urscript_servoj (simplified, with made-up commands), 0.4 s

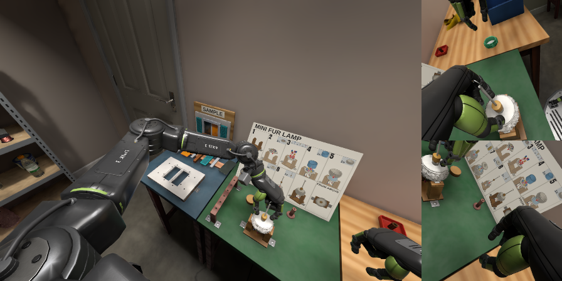R joints 54 82 -61 135 -112 55 -155, 373 -247 174, -1 0 -100, 85 53 -1, 15, tips 15 26 124, 15 68 125, 7 44 74, -10 40 66, -22 39 59. L joints 86 30 -99 97 -65 50 155, 396 -10 141, -27 -3 -96, -9 100 0, 19, tips 15 -23 125, 15 -71 125, 6 -44 74, -9 -40 66, -21 -39 60. Torso joints 449. Base. Camera 100 38 632, 71 37 -61, 46 -89 0
right: servoj([0.9435, 1.4328, -1.0565, 2.3566, -1.9541, 0.9573, -2.7115])
right: rq_move(216)
right: set_thumb([0.015, 0.026, 0.124])
right: set_index([0.015, 0.068, 0.125])
right: set_middle([0.007, 0.044, 0.074])
right: set_ring([-0.010, 0.040, 0.066])
right: set_little([-0.022, 0.039, 0.059])
left: servoj([1.4944, 0.5217, -1.7314, 1.6891, -1.1349, 0.8644, 2.6992])
left: rq_move(205)
left: set_thumb([0.015, -0.023, 0.125])
left: set_index([0.015, -0.071, 0.125])
left: set_middle([0.006, -0.044, 0.074])
left: set_ring([-0.009, -0.040, 0.066])
left: set_little([-0.021, -0.039, 0.060])
set_torso([0.449])
set_base([0.000, 0.000, 0.0000])

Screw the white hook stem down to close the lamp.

right: rq_move(217)
right: set_middle([0.007, 0.043, 0.074])
right: set_ring([-0.010, 0.041, 0.065])
left: servoj([1.4920, 0.5229, -1.7313, 1.6877, -1.1345, 0.8654, 2.6949])
left: rq_move(234)
left: set_thumb([0.015, -0.032, 0.125])
left: set_index([0.015, -0.063, 0.125])
